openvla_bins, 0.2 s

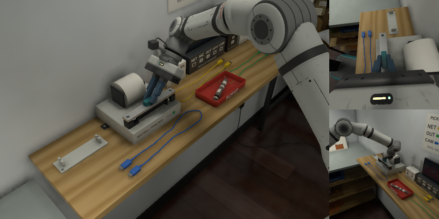R -44 -36 895, -44 89 11, -71 -42 56, 15. Camera 1529, -1 -77 -64

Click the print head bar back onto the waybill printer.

128 132 131 128 128 128 0
